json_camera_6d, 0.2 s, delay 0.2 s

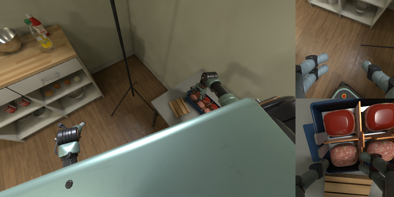R 373 -21 912, 0 45 89, 52 76 -39, 54, tips 0 -38 145, 12 34 147, -12 33 146. L -428 195 697, -41 15 90, 57 -73 38, 60, tips 0 39 145, 12 -37 147, -12 -38 147. Base. Camera 877, 0 -46 -89
{"right": {"position": [0.373, -0.021, 0.912], "rotation": [0.854, -0.463, 0.237, 0.521, 0.761, -0.386], "gripper": 0.054, "thumb": [0.000, -0.038, 0.145], "index": [0.012, 0.034, 0.147], "middle": [-0.012, 0.033, 0.146]}, "left": {"position": [-0.428, 0.195, 0.697], "rotation": [-0.714, -0.666, -0.215, 0.566, -0.730, 0.382], "gripper": 0.060, "thumb": [0.000, 0.039, 0.145], "index": [0.012, -0.037, 0.147], "middle": [-0.012, -0.038, 0.147]}, "base": [0.000, 0.000, 0.000]}

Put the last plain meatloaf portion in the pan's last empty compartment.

{"right": {"position": [0.373, -0.026, 0.900], "rotation": [0.854, -0.463, 0.239, 0.521, 0.761, -0.387], "gripper": 0.056, "thumb": [0.000, -0.037, 0.145], "index": [0.012, 0.037, 0.147], "middle": [-0.012, 0.035, 0.146]}, "left": {"position": [-0.428, 0.195, 0.696], "rotation": [-0.713, -0.667, -0.216, 0.566, -0.730, 0.383], "gripper": 0.059, "thumb": [0.000, 0.040, 0.145], "index": [0.012, -0.037, 0.146], "middle": [-0.012, -0.037, 0.146]}, "base": [0.000, 0.000, 0.000]}
